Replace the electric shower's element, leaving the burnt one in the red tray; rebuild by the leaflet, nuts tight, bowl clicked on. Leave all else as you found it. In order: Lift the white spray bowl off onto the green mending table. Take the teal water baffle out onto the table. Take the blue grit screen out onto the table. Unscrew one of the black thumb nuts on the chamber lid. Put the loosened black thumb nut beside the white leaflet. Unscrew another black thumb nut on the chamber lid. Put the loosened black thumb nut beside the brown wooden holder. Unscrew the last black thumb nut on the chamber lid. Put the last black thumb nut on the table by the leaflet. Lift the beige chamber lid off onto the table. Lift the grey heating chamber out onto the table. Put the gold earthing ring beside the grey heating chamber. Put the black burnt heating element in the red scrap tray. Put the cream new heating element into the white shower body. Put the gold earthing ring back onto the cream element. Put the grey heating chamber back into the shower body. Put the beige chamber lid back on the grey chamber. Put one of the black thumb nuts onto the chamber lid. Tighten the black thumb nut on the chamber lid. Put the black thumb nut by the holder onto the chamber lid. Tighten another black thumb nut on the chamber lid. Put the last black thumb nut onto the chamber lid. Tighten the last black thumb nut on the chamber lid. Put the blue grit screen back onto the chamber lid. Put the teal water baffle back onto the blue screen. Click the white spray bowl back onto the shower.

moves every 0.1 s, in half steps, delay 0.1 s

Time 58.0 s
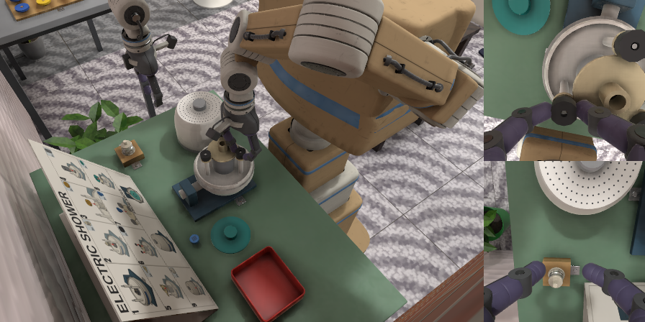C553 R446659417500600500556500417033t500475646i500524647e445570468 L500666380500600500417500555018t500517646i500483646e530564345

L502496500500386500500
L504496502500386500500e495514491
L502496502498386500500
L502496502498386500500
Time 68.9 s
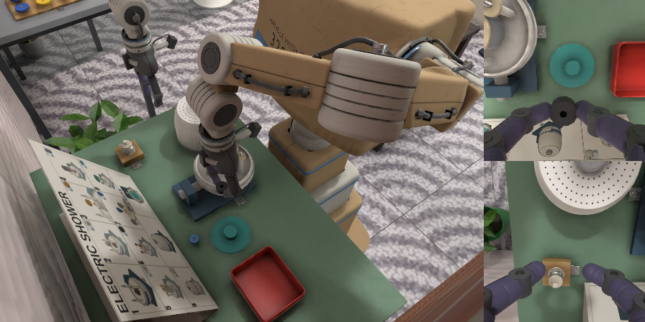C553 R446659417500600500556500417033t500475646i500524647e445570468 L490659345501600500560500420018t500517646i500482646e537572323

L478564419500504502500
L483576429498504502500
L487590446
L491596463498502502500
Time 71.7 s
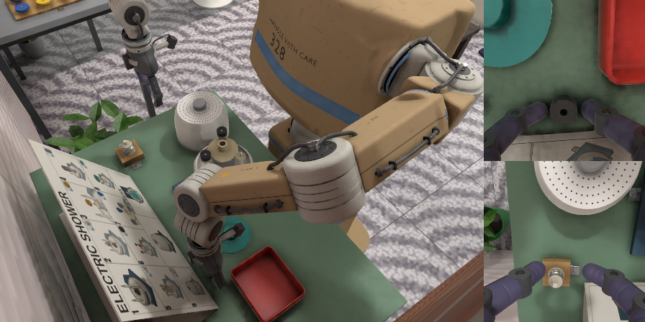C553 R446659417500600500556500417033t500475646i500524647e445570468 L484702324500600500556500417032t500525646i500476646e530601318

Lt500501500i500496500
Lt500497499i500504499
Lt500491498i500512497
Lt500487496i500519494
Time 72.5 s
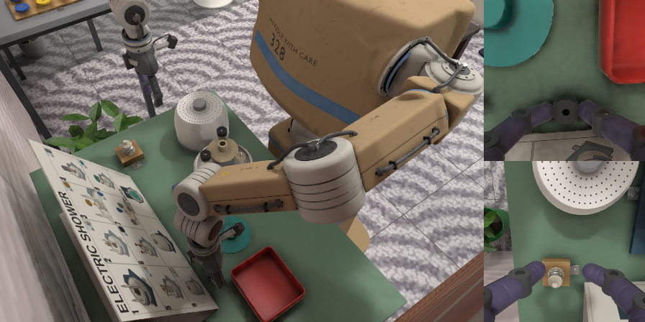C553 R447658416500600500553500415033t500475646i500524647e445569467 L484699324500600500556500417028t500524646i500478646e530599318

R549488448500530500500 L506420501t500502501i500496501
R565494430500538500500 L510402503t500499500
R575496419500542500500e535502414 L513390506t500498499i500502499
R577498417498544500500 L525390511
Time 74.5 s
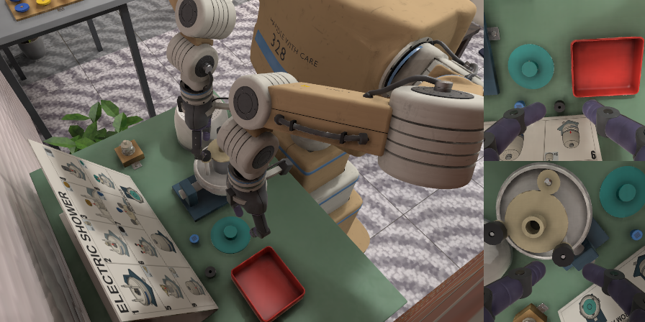C553 R480658379500600500485500401033t500475646i500524647e466574429 L504659333500600500556500417033t500525646i500476646e551570312

hold
Lt500501500i500499500
R501512504
R501526506
R501534506
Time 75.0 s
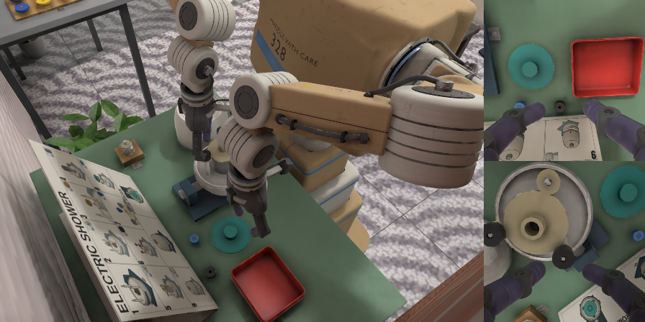C553 R481661379500600500485500401033t500475646i500524647e465576429 L504659333500600500556500417034t500526646i500475646e551570312

R500532504
R500520502
R502506502
hold
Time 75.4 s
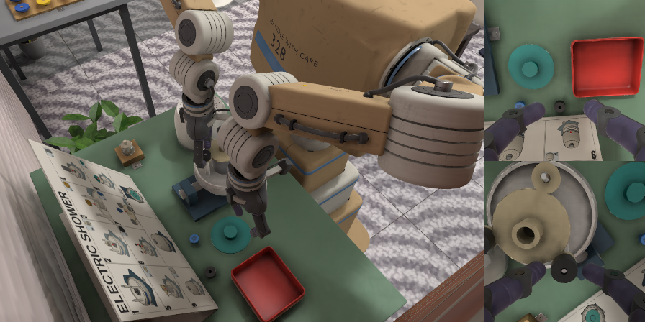C553 R480666379500600500485500401033t500475646i500524647e464579428 L504659333500600500556500417034t500526646i500475646e551570312

hold
Rt500504500i500495500
Ri500497499
Rt500509497i500485495
Rt500504500i500495500
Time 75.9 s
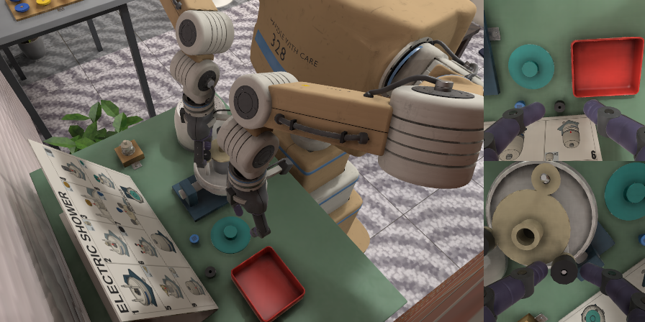C553 R481666379500600500485500401027t500478646i500521646e464579428 L504659333500600500556500417034t500526646i500475646e551570312

Rt500499501i500502501
Rt500509498i500488496
Rt500519492i500473487
Rt500525488i500465481
Rt500523488
Rt500524488i500465481
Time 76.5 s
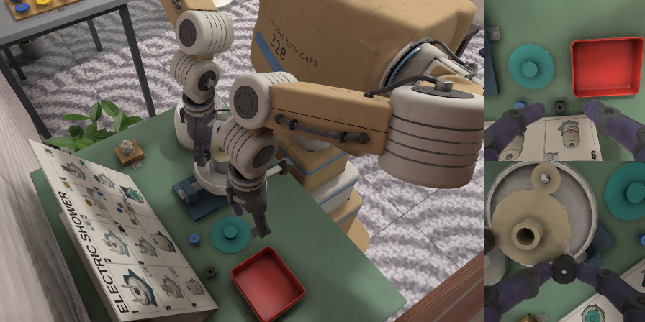C553 R480666379500600500485500401019t500482645i500517645e464579428 L504659333500600500556500417034t500526646i500475646e551570312

hold
hold
R500496504500496500500
R500496504500458500500e506486503
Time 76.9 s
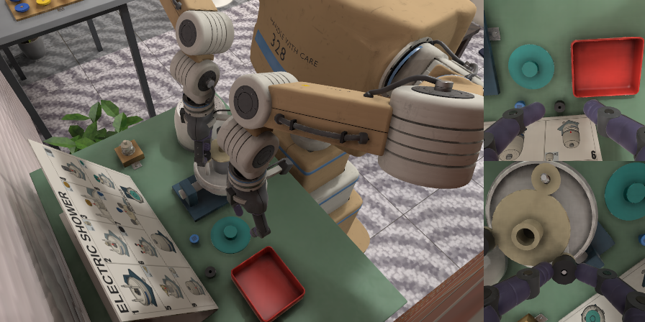C553 R481667379500600500486500401018t500482645i500517645e464579428 L504659333500600500556500417034t500526646i500475646e551570312

R500496504500414500500
R500496504500388500500
R500496504500384500500e516476502
R500496504500384500500
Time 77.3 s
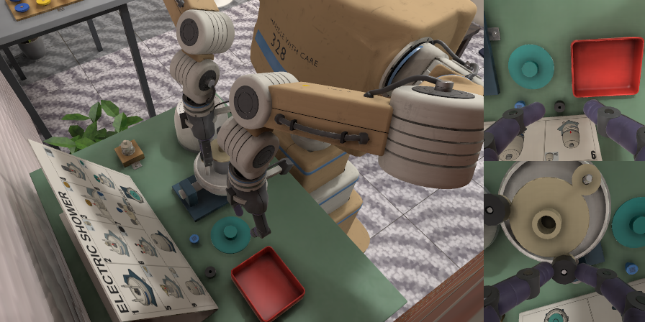C553 R481666379500600500537500407017t500483645i500517645e466576428 L504659333500600500556500417034t500526646i500475646e551570312

R500496504500382500500
R500496504500384500500
R500496504500384500500
R500496504500384500500e506496499
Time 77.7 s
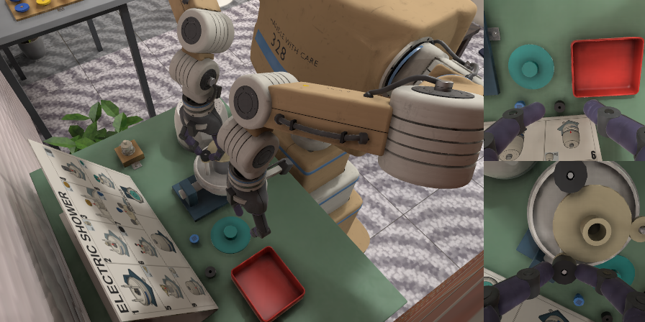C553 R481666379500600500595500469017t500483645i500517645e469571429 L504659333500600500556500417034t500526646i500475646e551570312

R500496504500382500500e500502498
R500496504500384500500e500502498
R500496504500386502500e500502498
R499498506498386502500e500502500
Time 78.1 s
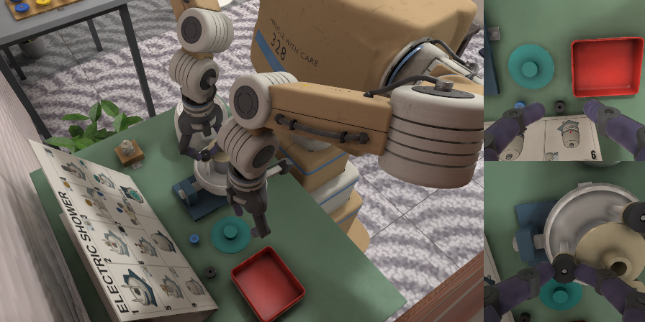C553 R481666379501600501580499560017t500483645i500517646e470570429 L504659333500600500556500417034t500526646i500475646e551570312

R500498504498384502500e500500500
R500496504498384502500e500502498
R500498504500384500500e500504498
R500498504500382500500e502502498
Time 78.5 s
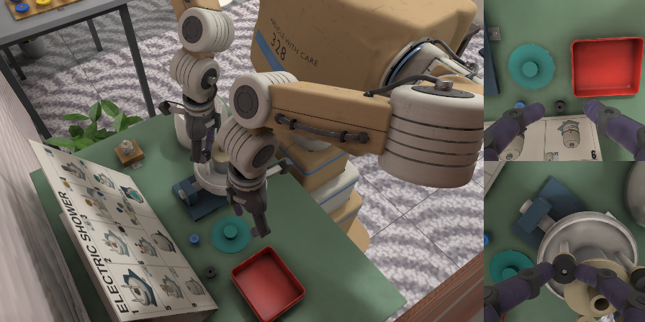C553 R481666379500600500506500600017t500483645i500516645e470570429 L504659333500600500556500417034t500526646i500475646e551570312

R500496502500384500500e500502498
R500496502500382500500e498504498
R500498502498386500500
R500496502498384500500e500500500
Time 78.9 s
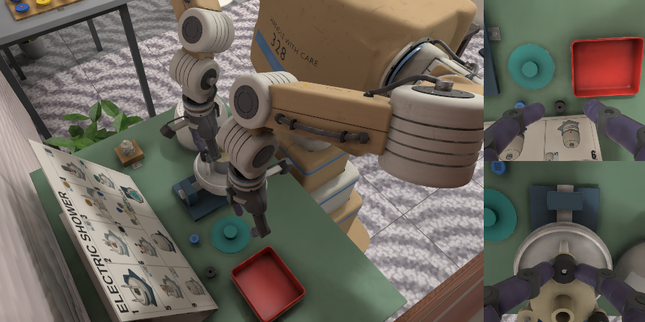C553 R481666379500600501428500570017t500483644i500516645e471570429 L504659333500600500556500417034t500526646i500475646e551570312

R500496502500382500500e496506500
R500496502500384500500e498504498
R500496502500388500500e500500500
R500496502498426500500
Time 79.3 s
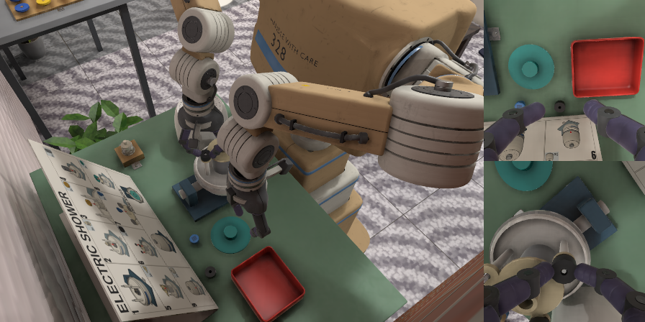C553 R480666379500600501400500502017t500483645i500516645e470570429 L504659333500600500556500417034t500526646i500475646e551570312

R500496502498472500500
hold
hold
Rt500513495i500479491
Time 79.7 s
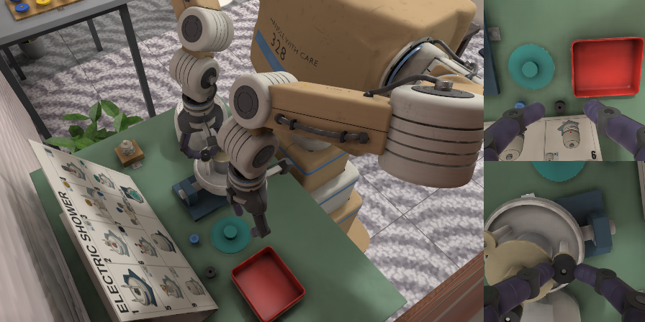C553 R480666379500600500405500468017t500483645i500516645e470570429 L504659333500600500556500417034t500526646i500475646e551570312

Rt500501500i500498500
Rt500498500i500502500
R502498502t500498500i500503500
Rt500499499
R501498504
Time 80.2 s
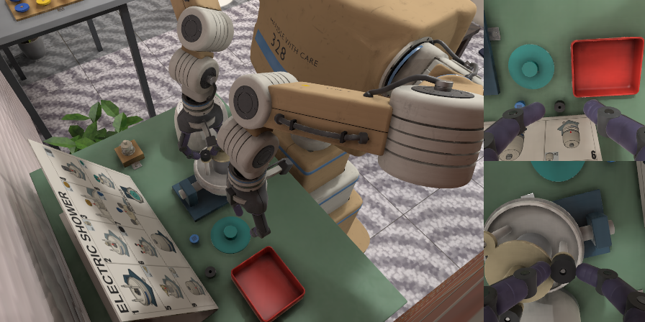C553 R480666379500600500405500469023t500479645i500519646e470570429 L504659333500600500556500417034t500526646i500475646e551570312

hold
hold
R501496504500522500500
R501492504500566500500
R502492502500602500500
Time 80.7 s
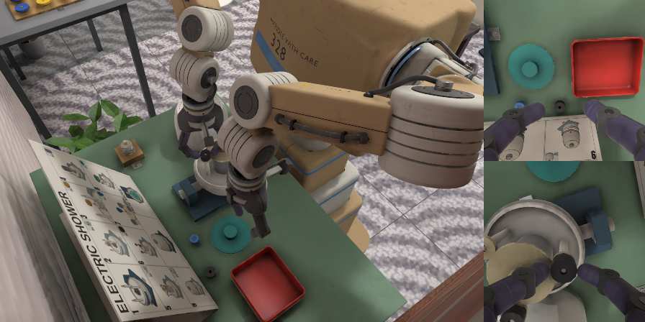C553 R480666379500600500402500482024t500479644i500520646e470570429 L504659333500600500556500417034t500526646i500475646e551570312

R500494502500614500500
R500496502500616500500i500501500
R501498504500616500500t500499501i500502500
R501500504500614500500t500498501
